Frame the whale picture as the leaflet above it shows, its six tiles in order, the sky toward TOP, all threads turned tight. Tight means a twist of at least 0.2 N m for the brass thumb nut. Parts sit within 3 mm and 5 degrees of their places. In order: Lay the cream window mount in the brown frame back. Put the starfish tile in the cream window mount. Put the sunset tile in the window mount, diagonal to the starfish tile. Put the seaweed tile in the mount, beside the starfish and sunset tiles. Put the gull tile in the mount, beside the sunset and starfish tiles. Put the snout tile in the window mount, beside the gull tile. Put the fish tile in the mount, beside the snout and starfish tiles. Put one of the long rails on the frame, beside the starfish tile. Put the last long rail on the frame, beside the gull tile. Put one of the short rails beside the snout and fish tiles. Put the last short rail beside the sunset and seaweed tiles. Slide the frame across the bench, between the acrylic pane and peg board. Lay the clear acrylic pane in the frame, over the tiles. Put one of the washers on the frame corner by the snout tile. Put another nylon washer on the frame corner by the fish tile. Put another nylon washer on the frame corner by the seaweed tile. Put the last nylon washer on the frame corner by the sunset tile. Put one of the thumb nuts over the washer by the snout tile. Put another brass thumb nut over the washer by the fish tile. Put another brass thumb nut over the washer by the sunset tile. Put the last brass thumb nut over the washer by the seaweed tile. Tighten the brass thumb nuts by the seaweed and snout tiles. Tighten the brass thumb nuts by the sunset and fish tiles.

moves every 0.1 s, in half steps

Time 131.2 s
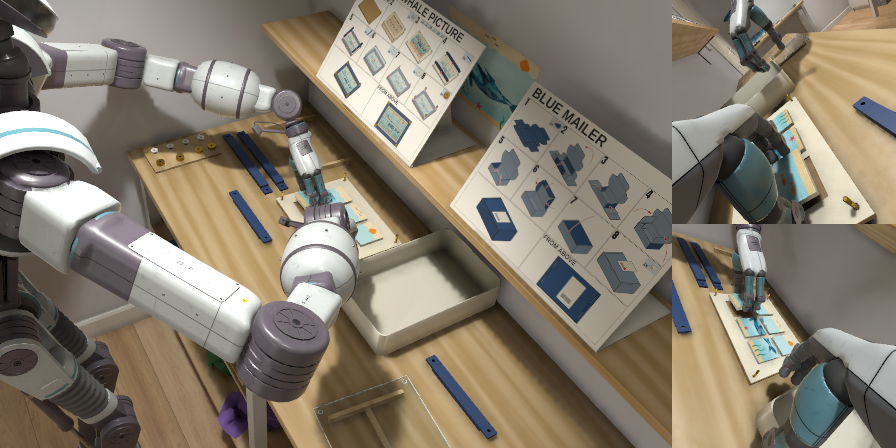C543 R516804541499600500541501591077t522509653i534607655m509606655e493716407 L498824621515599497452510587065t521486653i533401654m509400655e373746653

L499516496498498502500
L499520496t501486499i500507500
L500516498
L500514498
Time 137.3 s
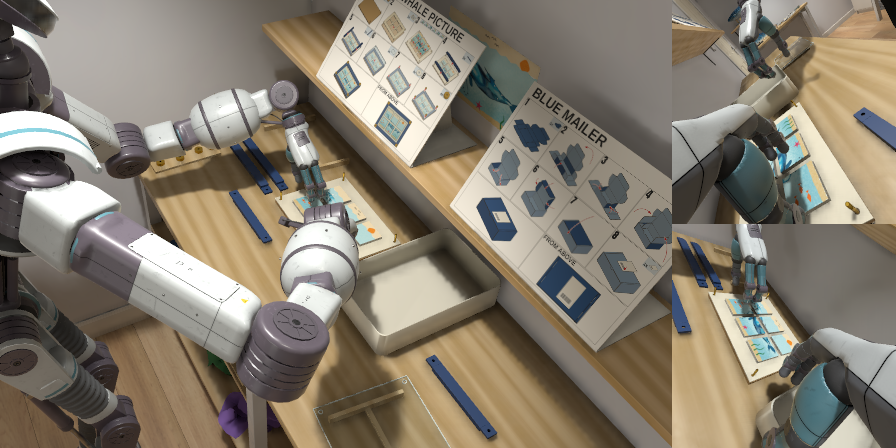C543 R516804541499600500541501591077t522509653i534607655m509606655e493716407 L496817621514599495451511586077t522491653i534394655m509393654e377787614

hold
L490494508500492500500t500498500i500502500m500502500
L478490521500480502500t500494500i500506500m500506500
L459486540499464504500t500491500i500509500m500509500
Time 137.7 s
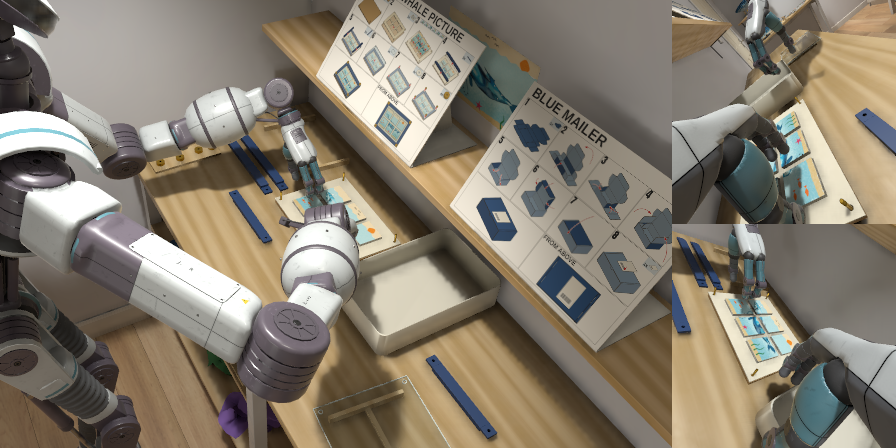C543 R516804541499600500541501591077t522509653i534607655m509606655e493716407 L493816624513599497442510581070t522487653i534397655m509397654e374788614

L444482553499450504500t499489500i500511500m500511500
L433482561499440504500t499489500i500511500m500511500e417532490
L430486567499434506500t500490500i500511500m500511500e418532484
L430492567499434506500t500492500i500505500m500505500e424528481
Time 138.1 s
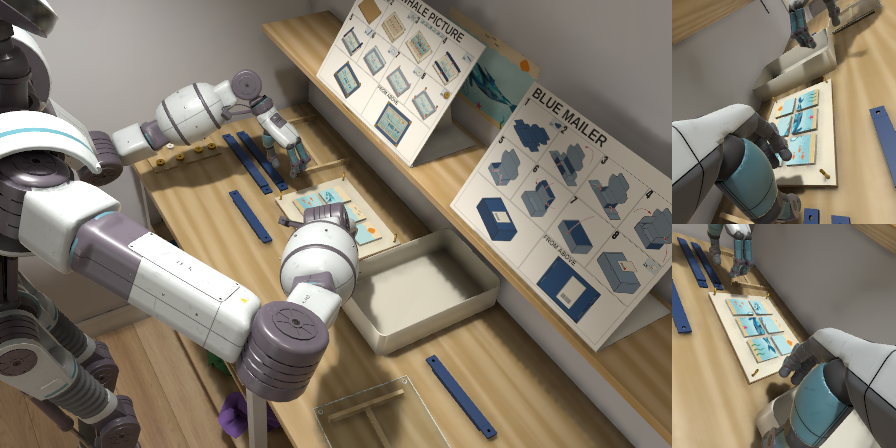C543 R516804541499600500541501591077t522509653i534607655m509606655e493716407 L479812638509600501412508548044t521475653i534411655m509410655e358794613

L429498569499434506500t500498500i500504500m500504500e431524476
L429508571499434506500t500498500e438524471
L429516571497434506500i500503500m500503500e445524466
L429526569497434506500t500499500i500501500m500501500e454524460
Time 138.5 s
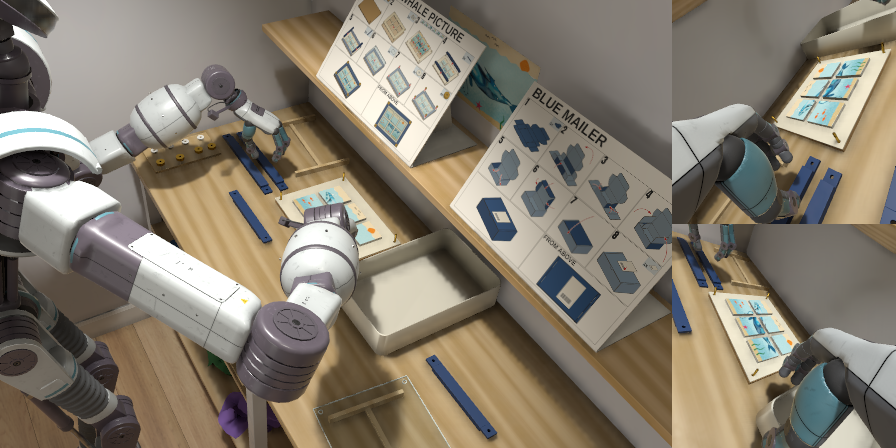C543 R516804541499600500541501591077t522509653i534607655m509606655e493716407 L465814651505600502400505507039t521472653i534413655m509413655e344799607

L429530569497434506500t500499500e465522457
L434536566497436506500i500499500e473522455
L439540560497442506500e483520458
L456532545497458504500e493514468
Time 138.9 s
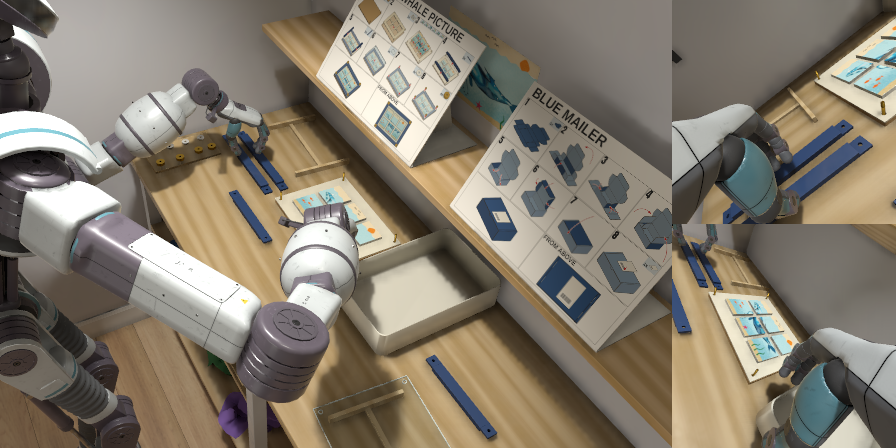C543 R516804541499600500541501591077t522509653i534607655m509606655e493716407 L449821667501600500409501458038t521472653i534413655m509413655e338804598

L471524529500472502500
L487514514500486502500
L497506504
hold
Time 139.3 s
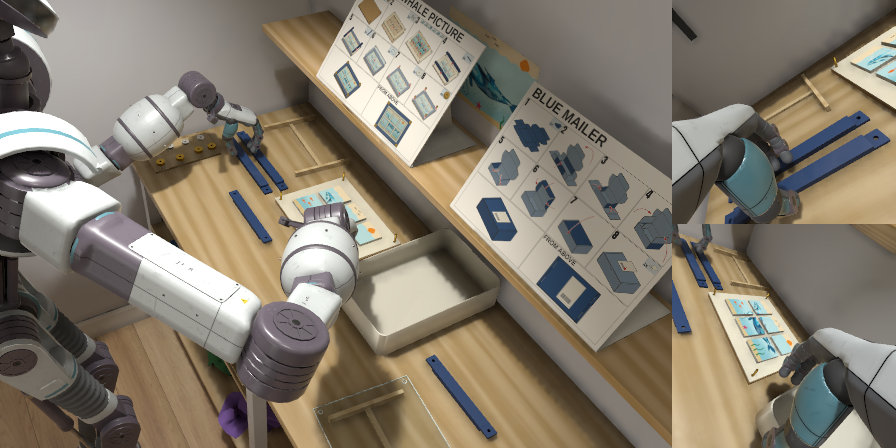C543 R516804541499600500541501591077t522509653i534607655m509606655e493716407 L447824669500600499414500450038t521472653i534413655m509413655e338805595

hold
L502508500
L502516500502500502500
L502524498
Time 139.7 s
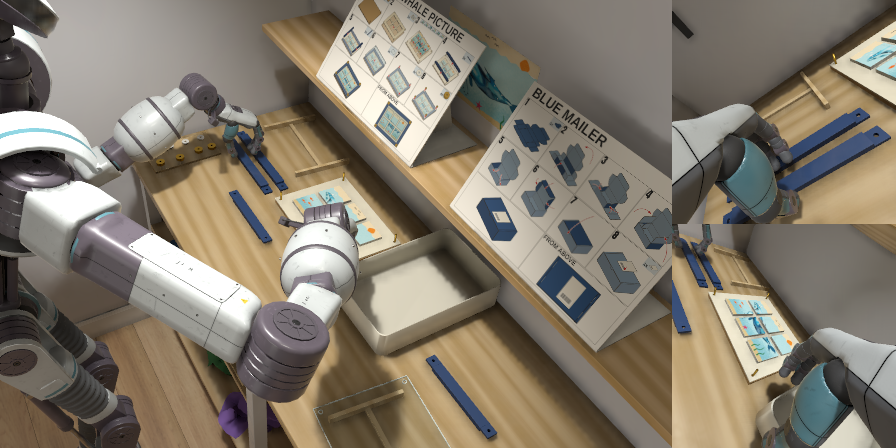C543 R516804541499600500541501591077t522509653i534607655m509606655e493716407 L447826669499600500414499450038t521472653i534413655m509413655e338805595

L502528498
L502526498
L502522500
L500516500
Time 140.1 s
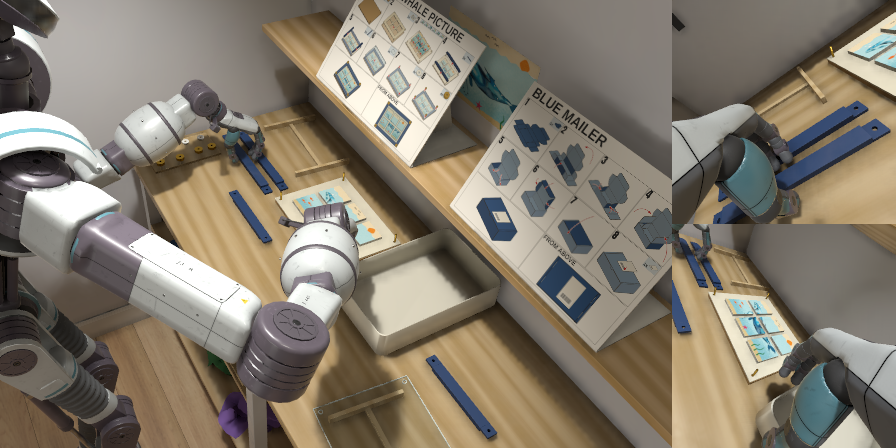C543 R516804541499600500541501591077t522509653i534607655m509606655e493716407 L448830669499600500414499450038t521472653i534413655m509413655e337805594

L498512500
L494506497
L489502494
L483500491
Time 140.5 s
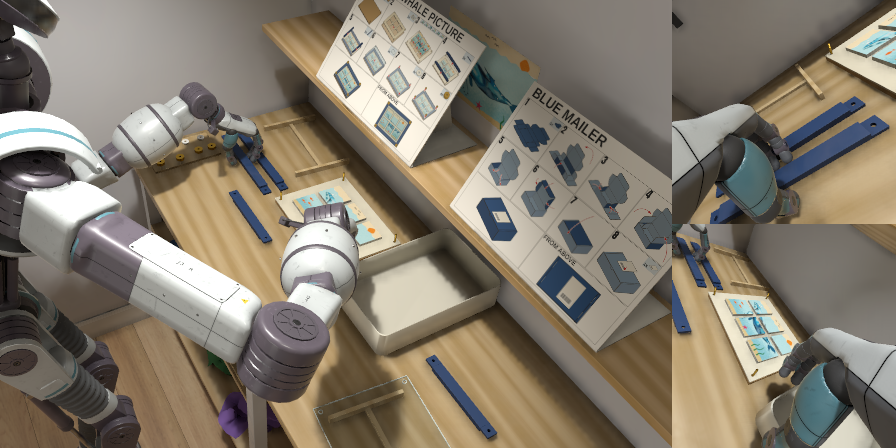C543 R516804541499600500541501591077t522509653i534607655m509606655e493716407 L446832668499600500414499450038t521472653i534413655m509413655e336806593

L480500488
L482500489
L485500491
L492496497
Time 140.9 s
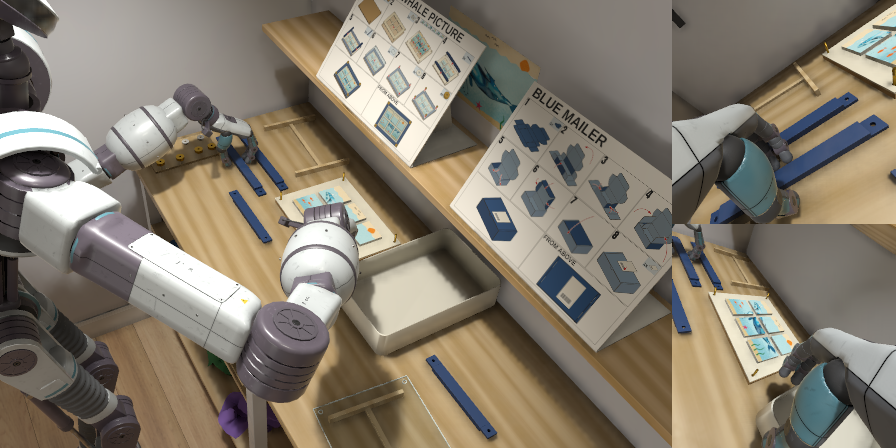C543 R516804541499600500541501591077t522509653i534607655m509606655e493716407 L442832666499600500414499450038t521472653i534413655m509413655e332806591

L500490500
L506482503
L508480503502502498500
L509484506
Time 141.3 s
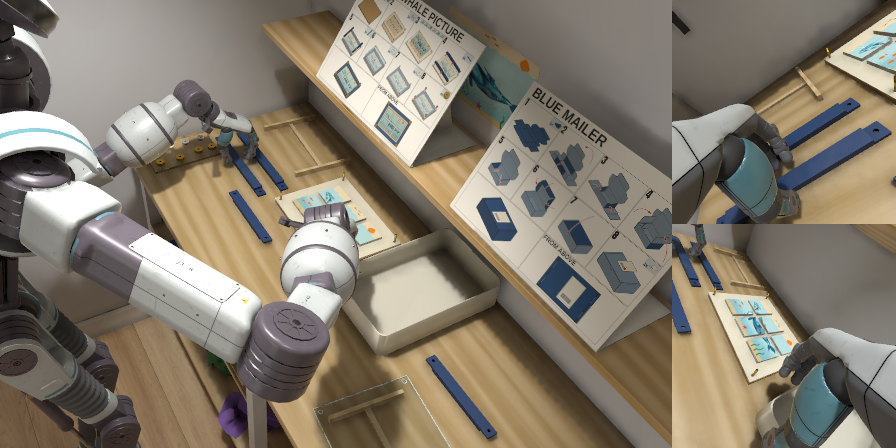C543 R516804541499600500541501591077t522509653i534607655m509606655e493716407 L443828667500600501413500450038t521472653i534413655m509413655e333806592

L507492505500500498500
L506496503
hold
hold
hold
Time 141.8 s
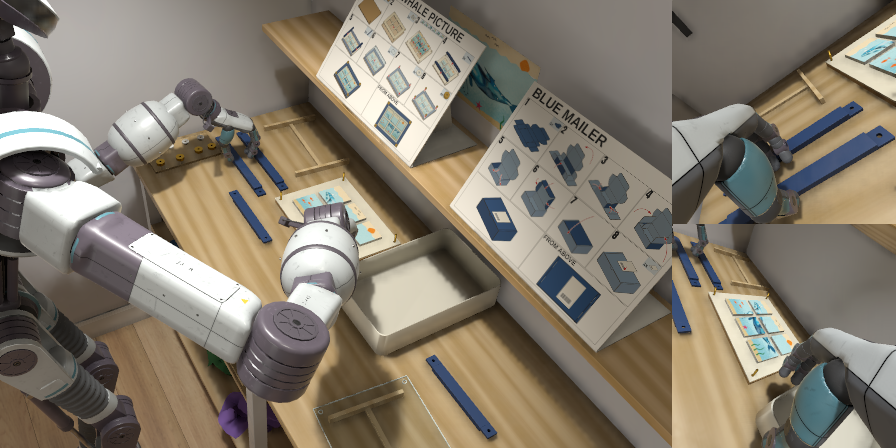C543 R516804541499600500541501591077t522509653i534607655m509606655e493716407 L444828668500600501413501450038t521472653i534413655m509413655e334806592

L498506500
L496514497
L496524497500498500500
L498526498
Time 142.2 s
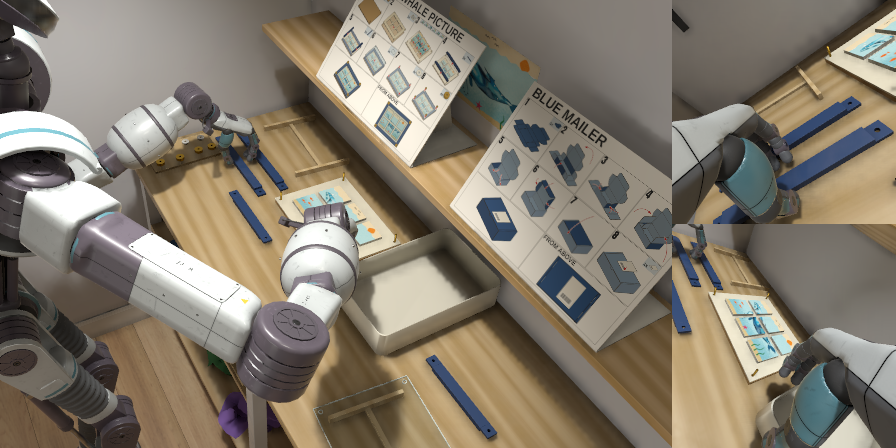C543 R516804541499600500541501591077t522509653i534607655m509606655e493716407 L444831667500600501414501449038t521472653i534413655m509413655e333806591

L500522500
L500514500
L500508500
hold
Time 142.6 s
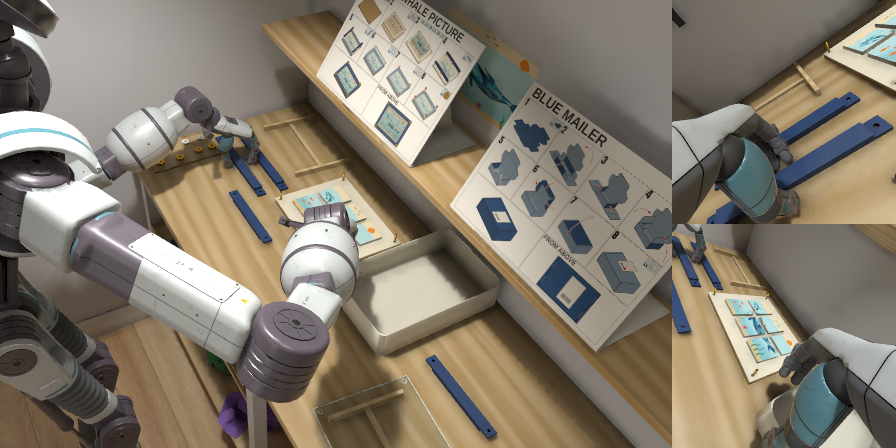C543 R516804541499600500541501591077t522509653i534607655m509606655e493716407 L444833667500600501414501449038t521472653i534413655m509413655e332806590

Lt500496500i500504500m500504500
Lt500493500i500507500m500507500
Lt500490500i500510500m500510500
Lt500488500i500506500m500505500
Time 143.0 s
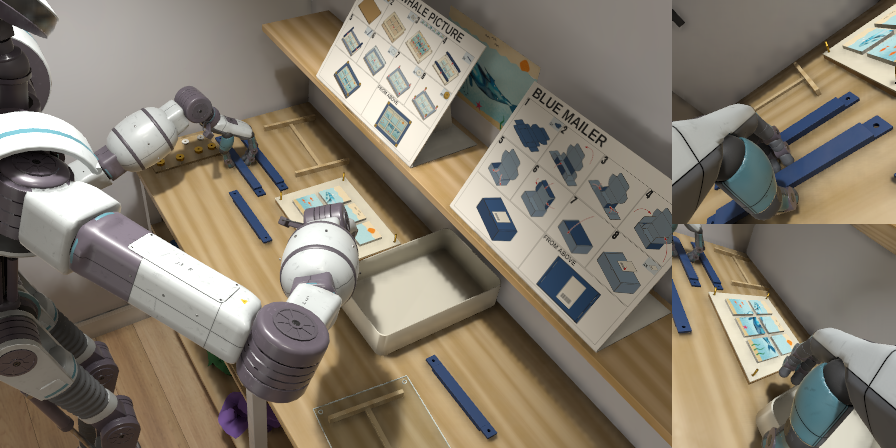C543 R516804541499600500541501591077t522509653i534607655m509606655e493716407 L444833667500600501414500449025t521466654i534421655m509421655e332806590

Lt500495500i500506500m500506500
Lt501497499i500502499m500502499
Lt501491497i499505498m500505498
Lt502484495i498507497m499507496
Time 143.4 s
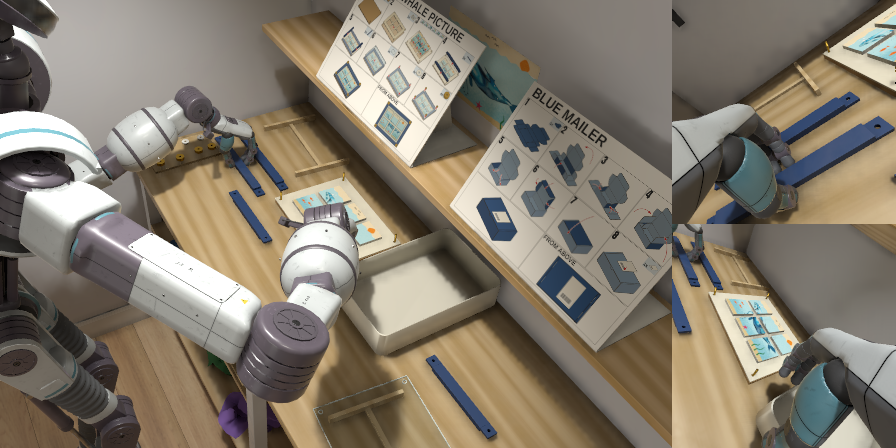C543 R516804541499600500541501591077t522509653i534607655m509606655e493716407 L444833667500600501414500449022t521465653i534423654m509423654e333806590

Lt502481495i499508498m499507497
Lt502481495i499508498m499508497
hold
hold
L500498502
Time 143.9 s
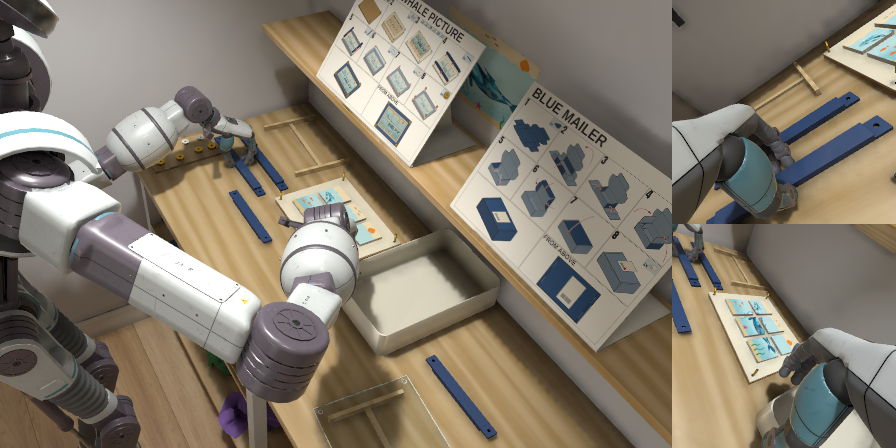C543 R516804541499600500541501591077t522509653i534607655m509606655e493716407 L444834667500600501414500449021t521464653i534423654m509423654e332806590

L500490502
L502478500e505500497
L502468500
L500470498
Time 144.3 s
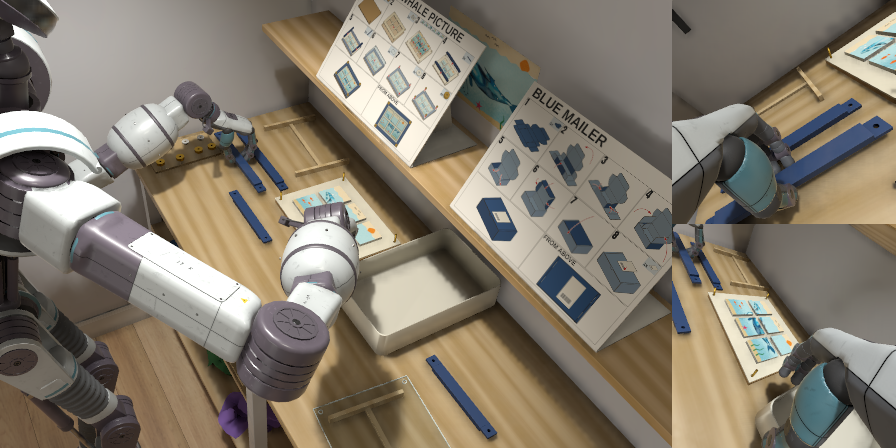C543 R516804541500600500541501591077t522509653i534607655m509606655e493716407 L444829667500600501414501449021t521464653i534423654m509423654e333806591

L498476500
hold
L500494502
L500500500
hold
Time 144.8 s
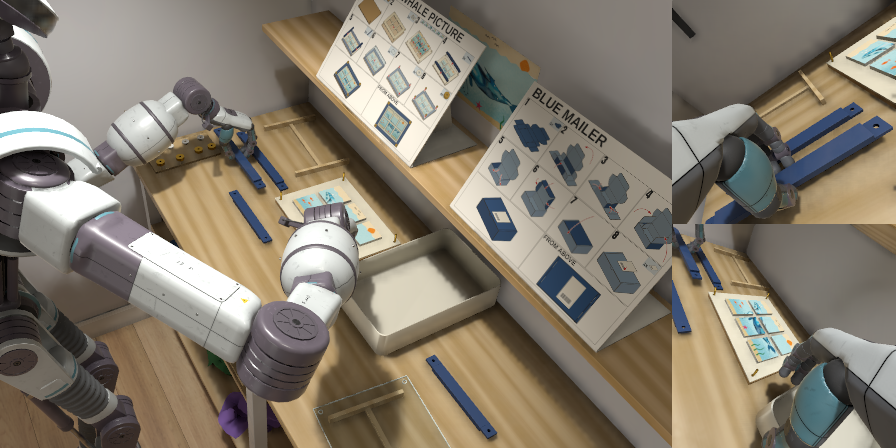C543 R516804541499600500541501591077t522509653i534607655m509606655e493716407 L444826667500600501414501449021t521464653i534423654m509423654e334806592

L501500496
L508494489
L518488479
L531476461
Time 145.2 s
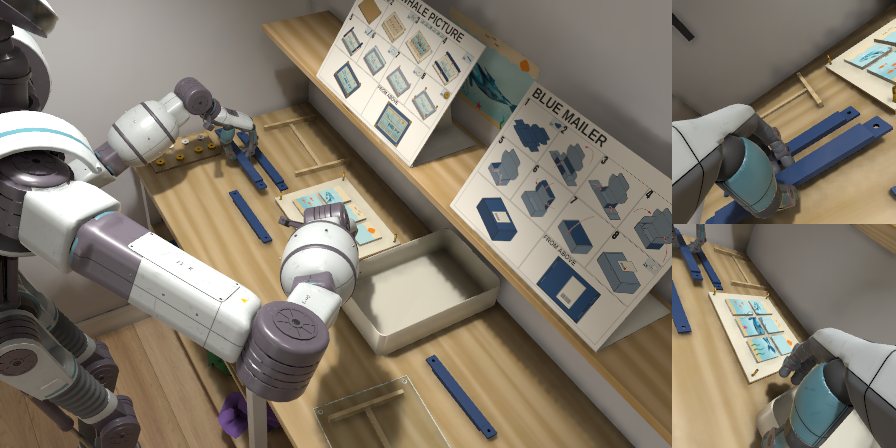C543 R516804541499600500541501591077t522509653i534607655m509606655e493716407 L446825665500600501414501449021t521464653i534423654m509423654e335806591

L544468445
L559464427500502500500
L570464415e531500499
L573470407500502500500e531498499
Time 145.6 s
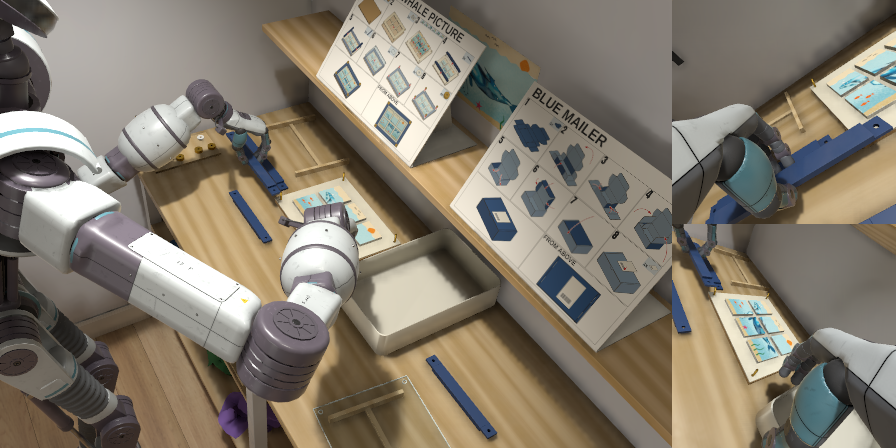C543 R516804541499600500541501591077t522509653i534607655m509606655e493716407 L457818650501600501413501450021t521464653i534423654m509423654e342807588

L576478404500502500500t501482495e532496504
L578484400e535496506
L578492400500502500500e531490522
L580498400498504498500e541492509
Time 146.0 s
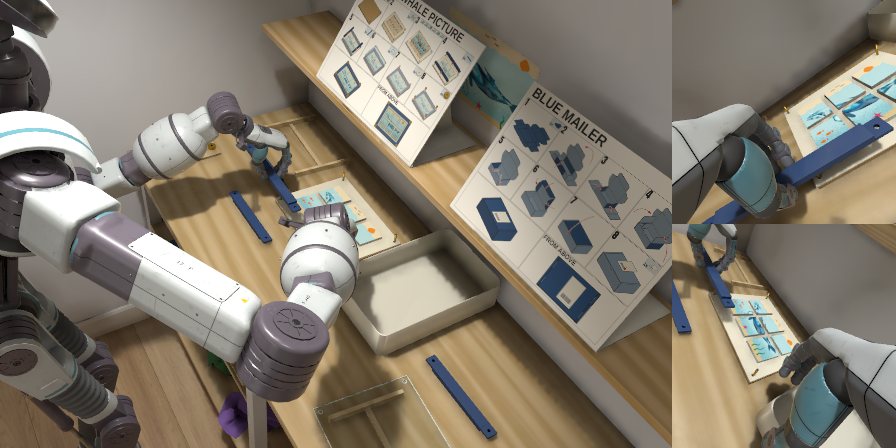C543 R516804541499600499541501591077t522509653i534607655m509606655e493716407 L471815632500600502413501451021t521464653i534423654m509423654e349805590

L580502402e545490512
L578512402e547488512
L575514405e548486514
L567514416500502498500e546486506
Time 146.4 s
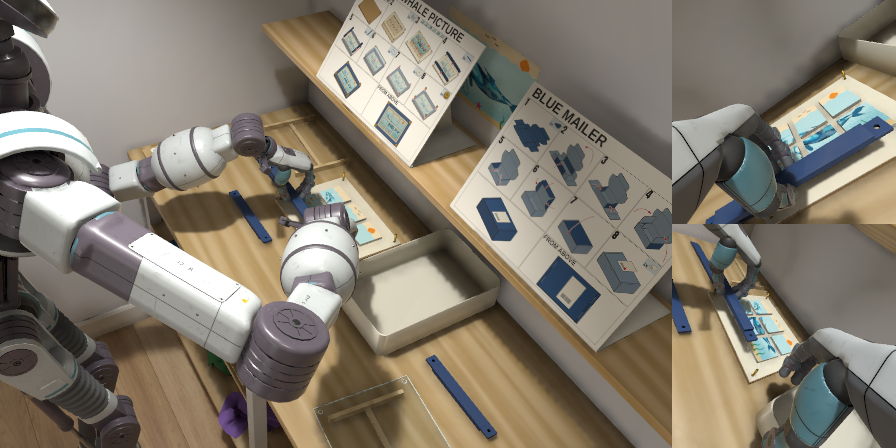C543 R516804541500600500541501591077t522509653i534607655m509606655e493716407 L490816609501600502412502452021t521464653i534423654m509423654e360803592

L555518430e539486511
L539512450498502500500e529488511
L524510468498502500500e518490515
L511506486e506494513
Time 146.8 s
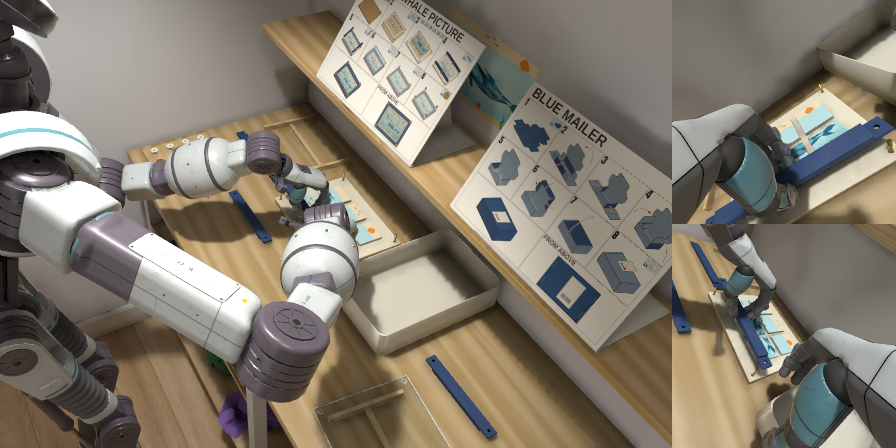C543 R516804541499600500541501591077t522509653i534607655m509606655e493716407 L499819597501600502412502453021t521464653i534423654m509423654e367800595

L503502496
hold
L500498500
hold
L500498502
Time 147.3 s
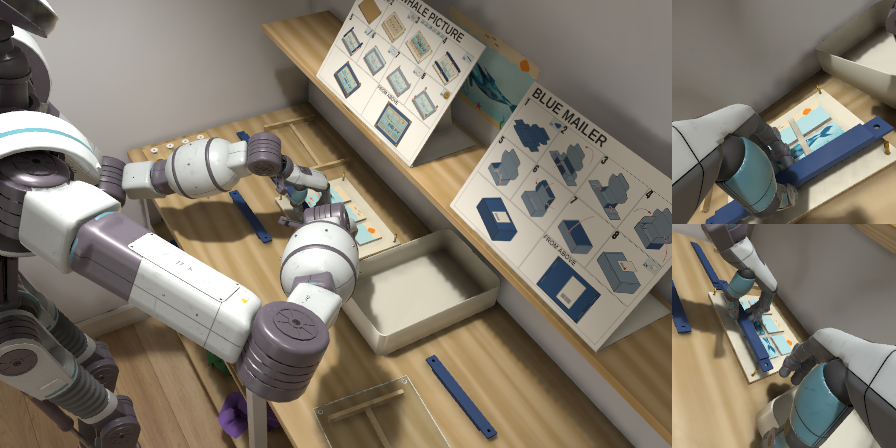C543 R516804541499600500541501591077t522509653i534607655m509606655e493716407 L500819596501600502412502453021t521464653i534423654m509423654e367800595

L500496502498498498500
L499494504
hold
L500498502
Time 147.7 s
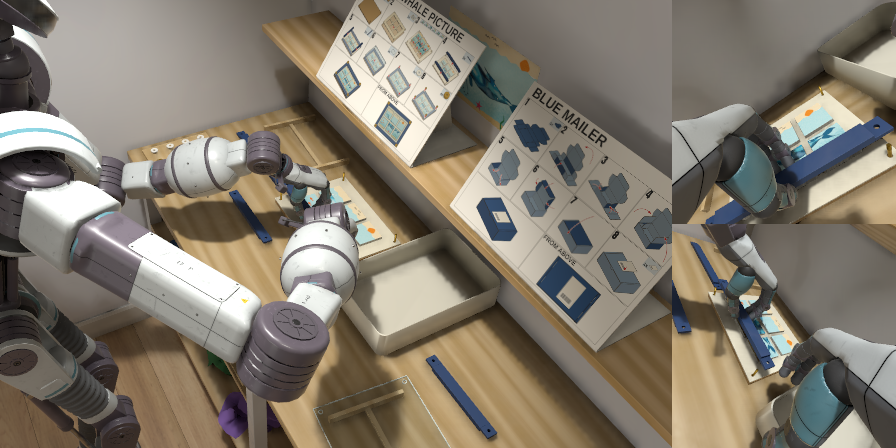C543 R516804541499600500541501591077t522509653i534607655m509606655e493716407 L499819597502600501412503452021t521464653i534423654m509423654e366800595

hold
hold
L492502497
L487506494
L481510491
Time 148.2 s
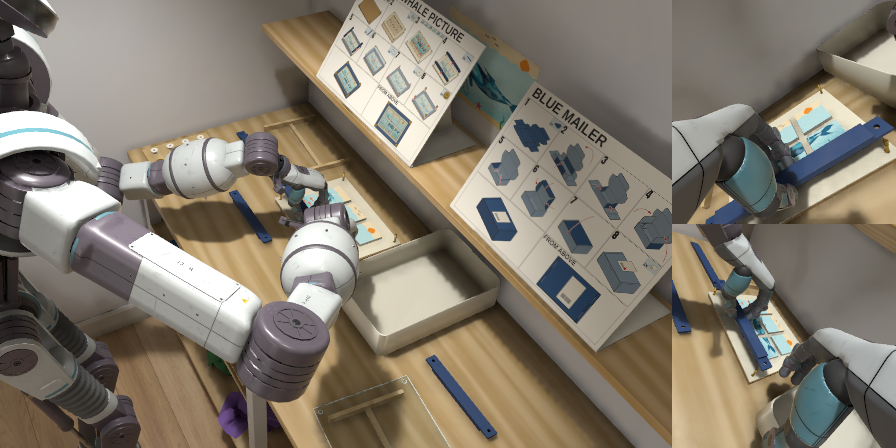C543 R516804541499600500541501591077t522509653i534607655m509606655e493716407 L498819596502600501412502452021t521464653i534423654m509423654e365801595

L482512489
L487514492
L494512499
L500508502
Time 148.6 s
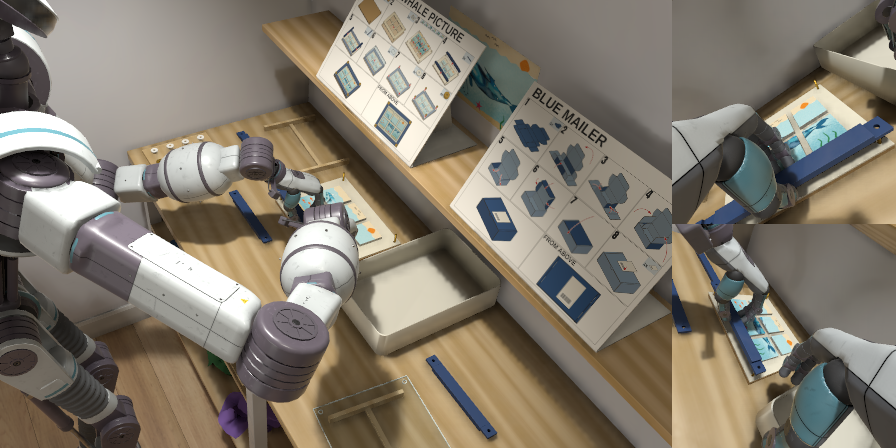C543 R516804541499600500541501591077t522509653i534607655m509606655e493716407 L495822595502600501412503452021t521464653i534423654m509423654e362802594

L500506502
L500504500
L502502500
L500500502
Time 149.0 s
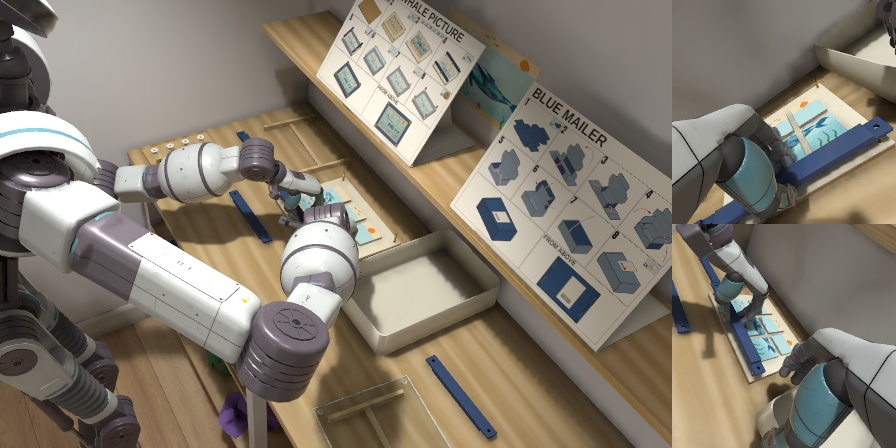C543 R516804541499600500541501591077t522509653i534607655m509606655e493716407 L496823595502600501412502452021t521464653i534423654m509423654e362802594

L498500502
L496500499
hold
L500502498
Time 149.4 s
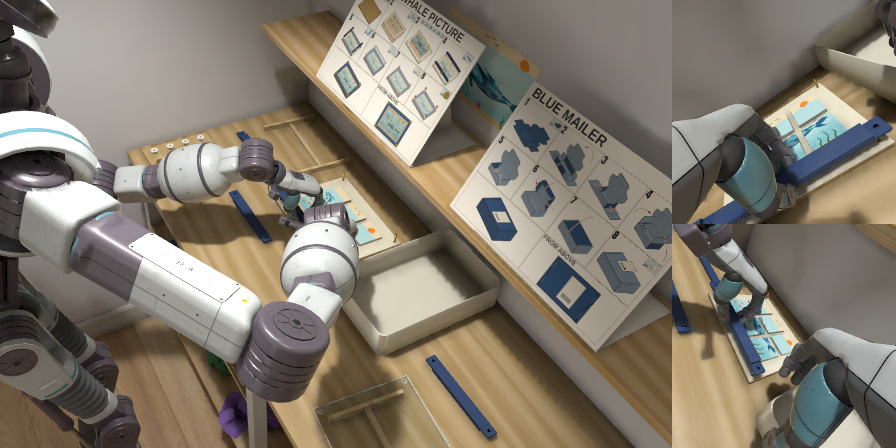C543 R516804541499600500541501591077t522509653i534607655m509606655e493716407 L495823595502600501412503452021t521464653i534423655m509423654e361802594

L502502498
L502500500
L504500503
L500504502
